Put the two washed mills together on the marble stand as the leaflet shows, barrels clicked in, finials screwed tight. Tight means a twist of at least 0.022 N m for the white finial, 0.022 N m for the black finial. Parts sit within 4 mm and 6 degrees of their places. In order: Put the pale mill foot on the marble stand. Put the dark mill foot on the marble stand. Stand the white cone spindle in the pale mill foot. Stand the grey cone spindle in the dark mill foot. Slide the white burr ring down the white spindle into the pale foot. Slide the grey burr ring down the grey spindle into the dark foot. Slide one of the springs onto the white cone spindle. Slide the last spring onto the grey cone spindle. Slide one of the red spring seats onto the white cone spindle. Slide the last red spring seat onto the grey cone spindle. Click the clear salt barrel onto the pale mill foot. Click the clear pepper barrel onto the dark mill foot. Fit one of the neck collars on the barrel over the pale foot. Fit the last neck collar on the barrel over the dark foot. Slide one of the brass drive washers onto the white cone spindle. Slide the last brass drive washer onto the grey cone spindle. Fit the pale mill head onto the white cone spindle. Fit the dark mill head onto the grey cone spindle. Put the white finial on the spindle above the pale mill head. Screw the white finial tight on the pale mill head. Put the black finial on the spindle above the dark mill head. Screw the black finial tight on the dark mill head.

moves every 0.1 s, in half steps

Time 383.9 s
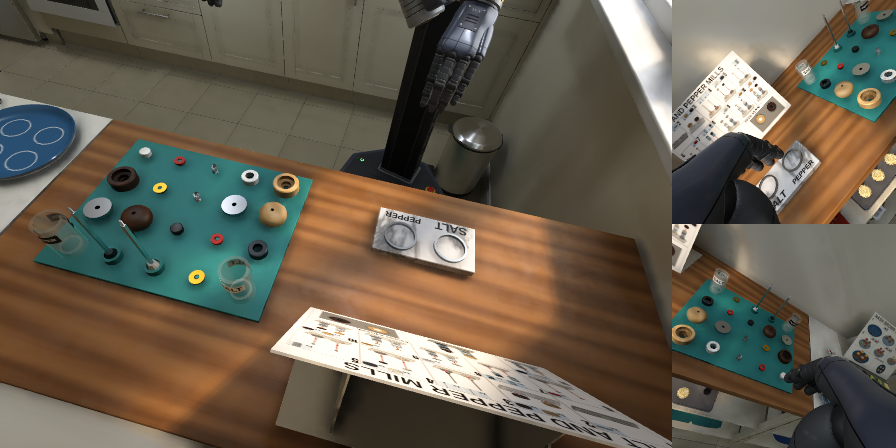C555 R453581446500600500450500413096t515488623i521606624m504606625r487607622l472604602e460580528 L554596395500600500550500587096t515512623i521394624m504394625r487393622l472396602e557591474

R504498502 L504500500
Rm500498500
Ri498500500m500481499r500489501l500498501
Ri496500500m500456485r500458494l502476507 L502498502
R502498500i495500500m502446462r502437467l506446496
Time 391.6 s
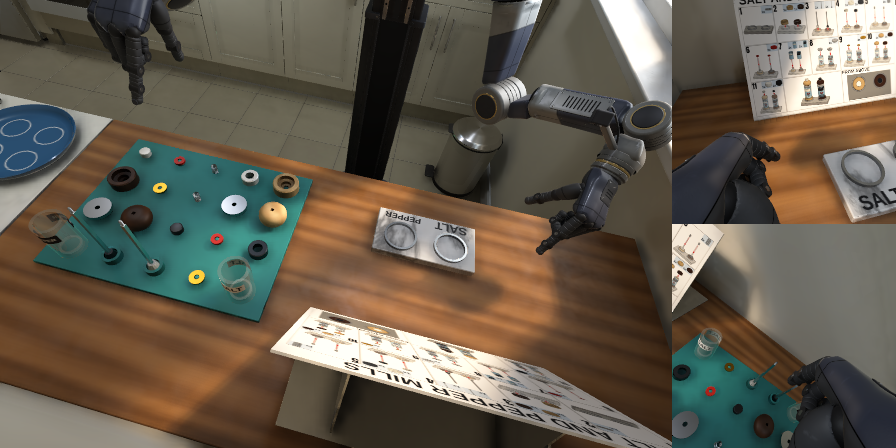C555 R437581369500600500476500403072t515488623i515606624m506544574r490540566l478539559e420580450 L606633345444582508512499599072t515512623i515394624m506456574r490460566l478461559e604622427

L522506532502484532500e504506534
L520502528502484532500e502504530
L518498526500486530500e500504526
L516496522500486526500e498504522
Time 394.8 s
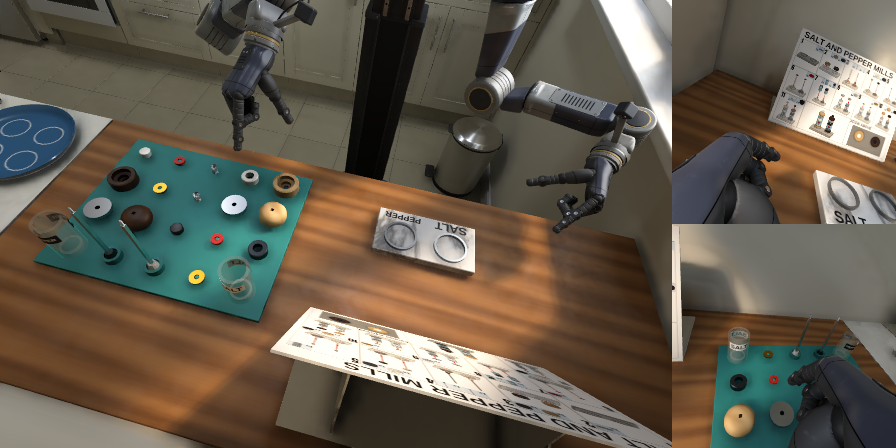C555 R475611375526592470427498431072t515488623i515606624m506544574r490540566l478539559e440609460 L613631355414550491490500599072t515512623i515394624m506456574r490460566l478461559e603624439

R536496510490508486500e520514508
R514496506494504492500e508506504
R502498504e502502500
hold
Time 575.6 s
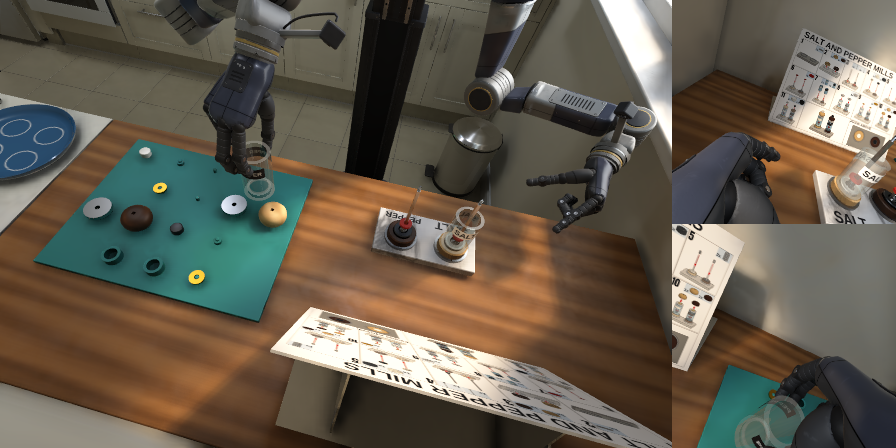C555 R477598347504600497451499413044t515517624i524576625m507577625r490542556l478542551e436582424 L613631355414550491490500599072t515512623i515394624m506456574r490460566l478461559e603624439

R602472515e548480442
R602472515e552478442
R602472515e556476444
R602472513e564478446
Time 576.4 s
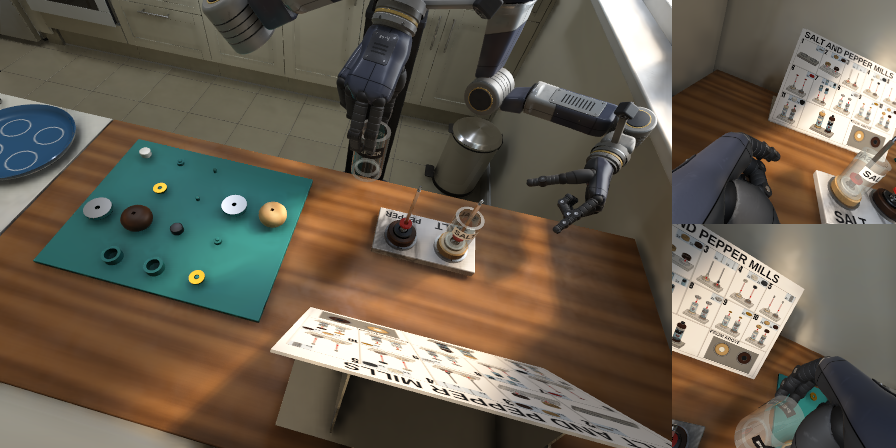C555 R521589350504600497451500413044t515517624i524576625m507577625r490542556l478542551e464572401 L613631355414550491490500599072t515512623i515394624m506456574r490460566l478461559e603624439

R570496495e556486480
R548500494
R522500498
R504498500
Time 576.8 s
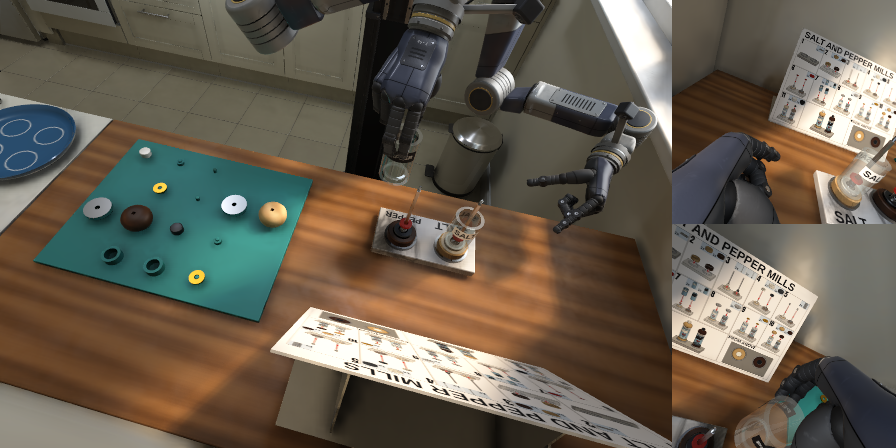C555 R531589349504600497451500413044t515517624i524576625m507577625r490542556l478542551e474570398 L613631355414550491490500599072t515512623i515394624m506456574r490460566l478461559e603624439

hold
hold
hold
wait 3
R496498504
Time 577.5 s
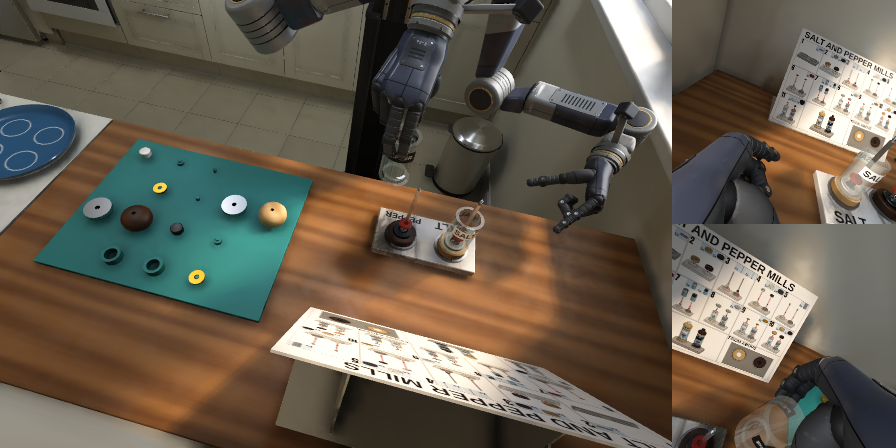C555 R531589349505600497451500413044t515517624i524576625m507577625r490542556l478542551e474570398 L613631355414550491490500599072t515512623i515394624m506456574r490460566l478461559e603624439

R494498504
R496498504
hold
hold
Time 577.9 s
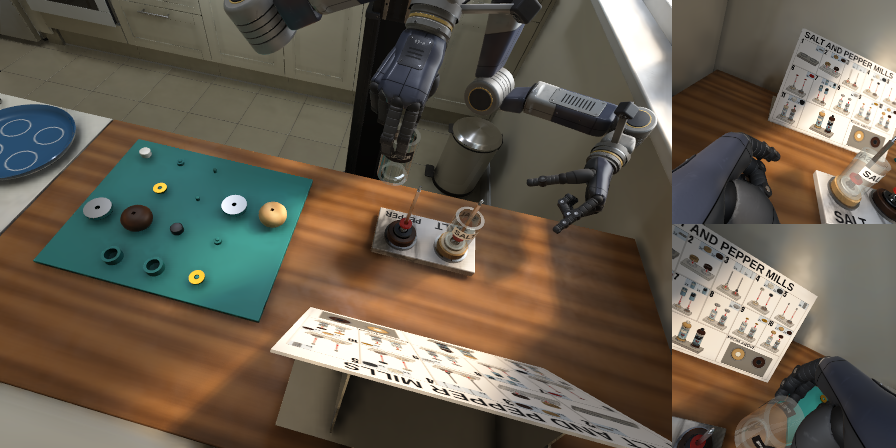C555 R530589349505600497451500413044t515517624i524576625m507577625r490542556l478542551e474570398 L613631355414550491490500599072t515512623i515394624m506456574r490460566l478461559e603624439

R516500498
R534504494
R544506492
R544506490502500498500
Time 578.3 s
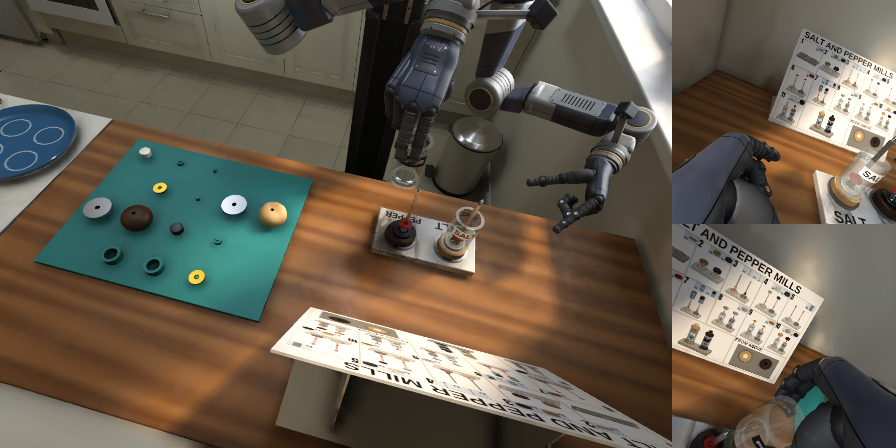C555 R536590348505600497451500413044t515517624i524576625m507577625r490542556l478542551e479569397 L613631355414550491490500599072t515512623i515394624m506456574r490460566l478461559e603624439

R538504492
R530502494
R514508498
R502516502e500502500
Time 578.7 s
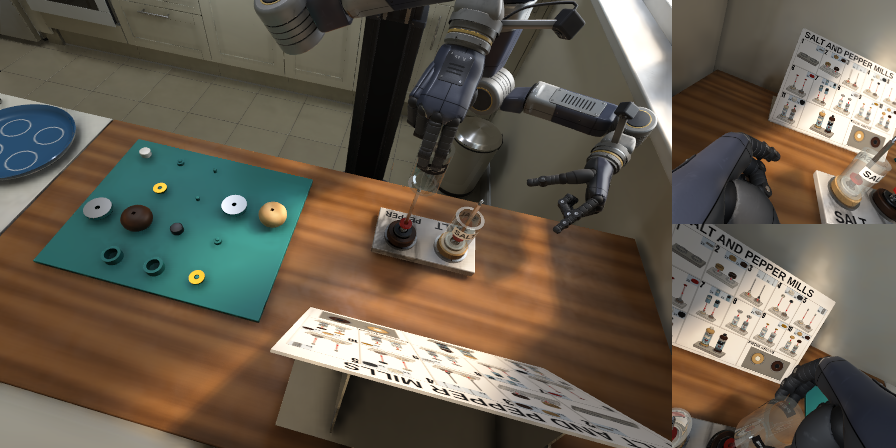C555 R543591346505600499451501413044t515517624i524576625m507577625r490542556l478542551e485569397 L613631355414550491490500599072t515512623i515394624m506456574r490460566l478461559e603624439

R498522504
R498522504
R498530504
R498540502
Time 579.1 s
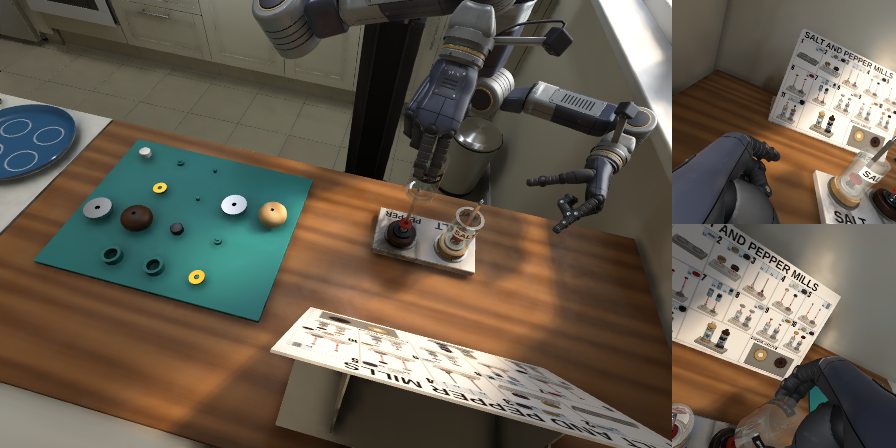C555 R543597346505600498451501413044t515517624i524576625m507577625r490542556l478542551e484571397 L613631355414550491490500599072t515512623i515394624m506456574r490460566l478461559e603624439

R500556502
R498570502
R498576504e492534514
R498572504
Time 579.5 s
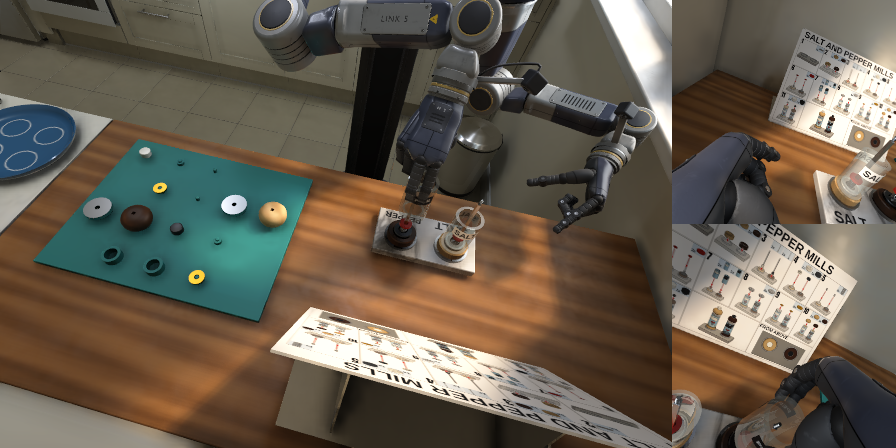C555 R543610346505600499451501413044t515517624i524576625m507577625r490542556l478542551e483579400 L613631355414550491490500599072t515512623i515394624m506456574r490460566l478461559e603624439

R498558502
R498544500502500500500
R492528492510500494500
R488518484518498488500
